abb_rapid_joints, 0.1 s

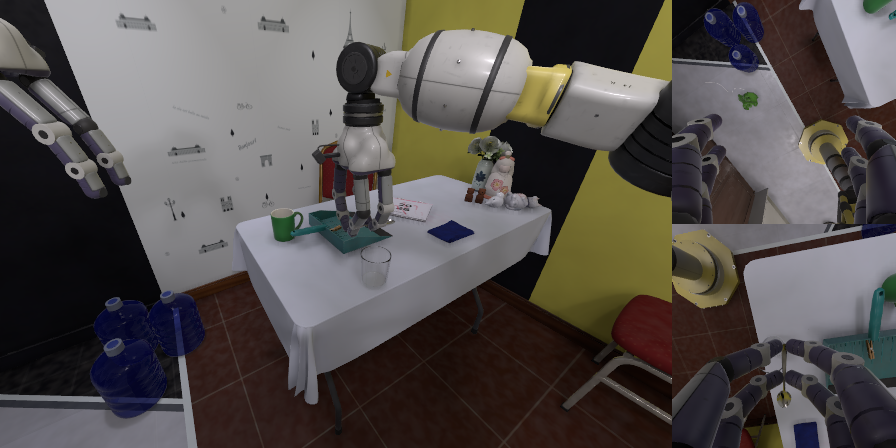R joints 120 18 -98 73 -67 99 -143, 770 -126 172, 0 -2 -100, 95 32 -1, 4, tips 30 -14 234, 29 15 235, -29 13 234, -29 -13 234. L joints 152 42 -124 84 129 -105 121, 647 446 346, 0 0 -100, -6 -100 0, 202, tips 29 117 235, 29 -117 235, -29 -117 235, -29 117 235. Torso joints 344. Camera 185 -8 484, 88 -8 -47, -9 -100 0
T_ROB_R: MoveAbsJ [119.7,18.2,-97.7,73.4,-66.6,99.3,-143.4], vmax, fine, tool0;
T_ROB_R: g_MoveTo 3.6;
T_ROB_R: Set_thumb [29.5,-13.7,234.4];
T_ROB_R: Set_index [29.5,15.4,234.6];
T_ROB_R: Set_middle [-29.5,13.1,234.0];
T_ROB_R: Set_ring [-29.5,-13.2,233.9];
T_ROB_L: MoveAbsJ [151.7,42.1,-123.7,84.0,129.1,-104.7,120.7], vmax, fine, tool0;
T_ROB_L: g_MoveTo 201.7;
T_ROB_L: Set_thumb [29.5,116.8,234.6];
T_ROB_L: Set_index [29.5,-116.7,234.6];
T_ROB_L: Set_middle [-29.5,-116.7,234.6];
T_ROB_L: Set_ring [-29.5,116.8,234.5];
Set_torso [344.3];

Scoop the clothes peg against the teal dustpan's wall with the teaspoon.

T_ROB_R: MoveAbsJ [118.7,18.1,-97.0,69.4,-65.3,97.7,-138.6], vmax, fine, tool0;
T_ROB_R: g_MoveTo 0.0;
T_ROB_R: Set_thumb [29.5,-1.6,229.0];
T_ROB_R: Set_index [29.5,-2.7,226.9];
T_ROB_R: Set_middle [-29.5,-3.2,226.6];
T_ROB_R: Set_ring [-29.5,3.1,226.5];
T_ROB_L: MoveAbsJ [151.7,42.1,-123.7,83.9,129.1,-104.7,120.7], vmax, fine, tool0;
